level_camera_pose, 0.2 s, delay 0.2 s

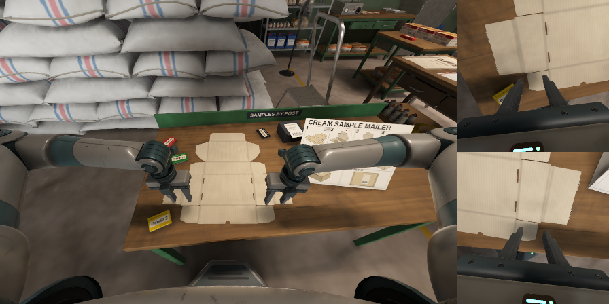R 181 594 263, -7 100 0, 100 7 0, 50. L -183 588 271, 7 100 1, 100 -7 0, 50. Base. Head 0 49. Camera 673, 0 75 66, 100 0 0
R545649316493600500600507500050 L454647318507600501600493500050 B500500500 E500500

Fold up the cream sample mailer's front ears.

R544659311493600500600507500050 L455660311507600500600493500050 E499500
